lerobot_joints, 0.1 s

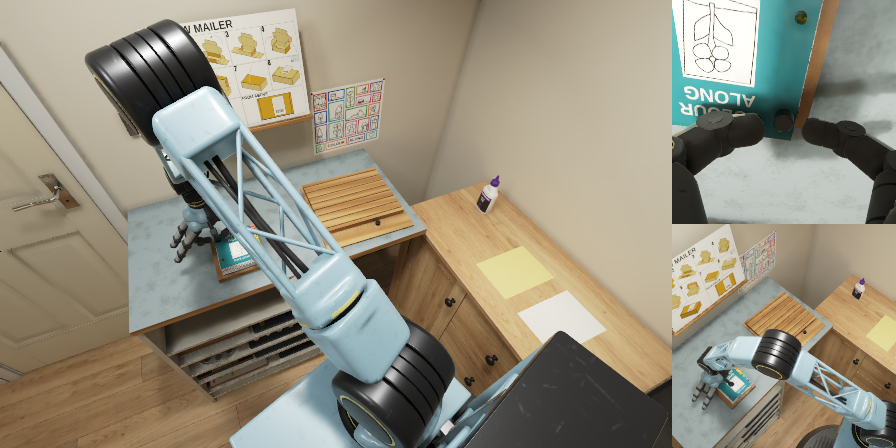R joints -12 47 -11 100 12 32 -85, 751 36 77, 4 -3 -100, 18 98 -2, 29, tips 0 -28 158, 30 124 157, 0 25 160, -30 124 158. Torso joints 618. Camera 1 154 906, 51 -41 -76, -63 -78 0
{"j1.pos": -12.0, "j2.pos": 46.6, "j3.pos": -11.2, "j4.pos": 100.3, "j5.pos": 11.7, "j6.pos": 31.8, "j7.pos": -84.9, "grip.pos": 19, "thumb_x.pos": 0.0, "thumb_y.pos": -27.8, "thumb_z.pos": 157.8, "index_x.pos": 30.3, "index_y.pos": 123.7, "index_z.pos": 157.4, "middle_x.pos": 0.0, "middle_y.pos": 24.7, "middle_z.pos": 159.6, "ring_x.pos": -30.3, "ring_y.pos": 123.8, "ring_z.pos": 157.7, "t1.pos": 617.7}

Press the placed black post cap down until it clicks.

{"j1.pos": -10.1, "j2.pos": 46.6, "j3.pos": -9.8, "j4.pos": 98.5, "j5.pos": 12.2, "j6.pos": 35.7, "j7.pos": -86.0, "grip.pos": 19, "thumb_x.pos": 0.0, "thumb_y.pos": -27.9, "thumb_z.pos": 157.9, "index_x.pos": 30.3, "index_y.pos": 124.4, "index_z.pos": 157.2, "middle_x.pos": 0.0, "middle_y.pos": 25.6, "middle_z.pos": 159.6, "ring_x.pos": -30.3, "ring_y.pos": 123.8, "ring_z.pos": 157.8, "t1.pos": 617.6}
